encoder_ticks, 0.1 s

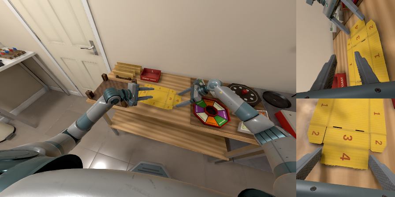R joints 46 40 -50 91 -93 69 -46, 644 -152 19, 9 64 -77, 98 -18 -3, 118. L joints 20 32 -29 131 -137 59 -65, 572 60 141, 59 -69 -43, -54 6 -84, 45. Torso joints 756. Base. Camera 130 11 626, 63 10 -77, 15 -99 0
2568,2502,1481,3078,984,2834,1526,118,2274,2417,1716,3540,490,2722,1312,45,756,0,0,2048

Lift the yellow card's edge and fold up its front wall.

2619,2483,1483,2982,1079,2938,1509,115,2274,2417,1716,3540,490,2722,1312,45,756,0,0,2048
